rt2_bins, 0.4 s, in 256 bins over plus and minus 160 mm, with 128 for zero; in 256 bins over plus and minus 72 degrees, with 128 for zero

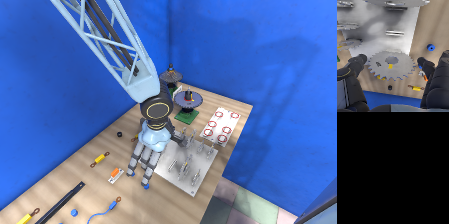R 533 118 67, 14 -6 -99, -41 90 -11, 132, tips 0 -79 176, 30 121 160, 0 76 179, -30 124 157. Camera 184 282 597, 64 -39 -66, -53 -85 -1

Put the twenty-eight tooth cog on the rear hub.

0 128 128 128 128 128 128 74 128 138 128 128 127 129 128 119 127 128 128 128
